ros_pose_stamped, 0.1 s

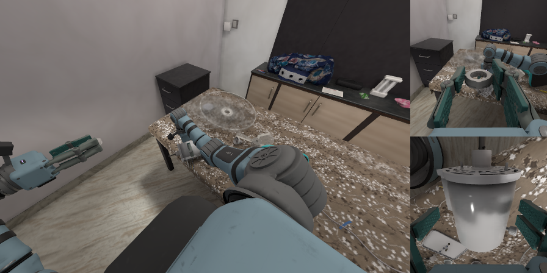R 451 -366 80, -9 -7 -99, 87 -49 -5, 120. L 506 -32 384, 9 -98 -16, -99 -11 10, 45. Camera 72 -61 702, 43 -51 -74, -76 -65 0
right_pose: {position: {x: 0.4512, y: -0.3660, z: 0.0796}, orientation: {x: 0.860, y: 0.507, z: -0.058, w: 0.007}}
right_gripper: {position: 0.1200}
left_pose: {position: {x: 0.5059, y: -0.0315, z: 0.3843}, orientation: {x: 0.588, y: -0.486, z: 0.455, w: 0.459}}
left_gripper: {position: 0.0453}

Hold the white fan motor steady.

right_pose: {position: {x: 0.4499, y: -0.3676, z: 0.0641}, orientation: {x: 0.860, y: 0.508, z: -0.051, w: -0.004}}
left_pose: {position: {x: 0.5053, y: -0.0311, z: 0.3848}, orientation: {x: 0.587, y: -0.486, z: 0.455, w: 0.460}}
left_gripper: {position: 0.0365}
